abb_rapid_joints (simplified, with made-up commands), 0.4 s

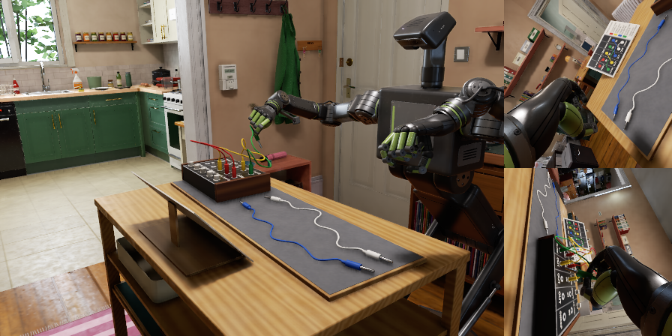R joints 128 112 -113 117 119 -43 -75, 418 -411 167, 72 -1 -69, 39 83 40, 1, tips 18 35 106, 19 57 108, 6 45 63, -10 43 56, -22 42 51. L joints 105 81 -85 132 66 -58 27, 455 270 202, 43 9 -90, -81 47 -34, 13, tips 17 -27 106, 17 -67 108, 6 -43 75, -10 -40 66, -22 -39 59. Torso joints 336. Base. Camera 1128 833 450, -47 -84 -27, -87 50 -3
T_ROB_R: MoveAbsJ [128.3,111.9,-113.3,117.3,118.6,-43.0,-74.7], v10, fine, tool0;
T_ROB_R: g_MoveTo 1.3;
T_ROB_R: Set_thumb [18.1,34.7,105.7];
T_ROB_R: Set_index [18.5,57.4,107.6];
T_ROB_R: Set_middle [6.0,44.7,62.9];
T_ROB_R: Set_ring [-10.0,43.3,55.6];
T_ROB_R: Set_little [-21.8,42.0,50.7];
T_ROB_L: MoveAbsJ [105.0,81.1,-84.6,132.0,66.0,-57.7,27.2], v10, fine, tool0;
T_ROB_L: g_MoveTo 12.8;
T_ROB_L: Set_thumb [17.5,-27.3,106.3];
T_ROB_L: Set_index [17.3,-66.9,107.5];
T_ROB_L: Set_middle [6.4,-43.3,74.8];
T_ROB_L: Set_ring [-9.7,-40.4,66.1];
T_ROB_L: Set_little [-21.7,-39.3,59.4];
Set_torso [335.9];
Set_base [0.0,0.0,0.0];

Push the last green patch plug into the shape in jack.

T_ROB_R: MoveAbsJ [134.1,96.8,-126.1,97.4,137.3,-45.3,-106.7], v200, fine, tool0;
T_ROB_R: g_MoveTo 0.0;
T_ROB_R: Set_thumb [18.7,44.3,100.6];
T_ROB_R: Set_index [20.9,46.4,101.0];
T_ROB_R: Set_middle [6.0,44.7,62.8];
T_ROB_R: Set_ring [-10.2,43.5,55.4];
T_ROB_R: Set_little [-21.2,41.3,51.5];
T_ROB_L: Set_thumb [17.4,-27.4,106.3];
T_ROB_L: Set_index [17.6,-67.1,107.5];
T_ROB_L: Set_middle [6.4,-43.3,74.7];
T_ROB_L: Set_ring [-9.7,-40.4,65.9];
T_ROB_L: Set_little [-21.5,-39.3,59.5];
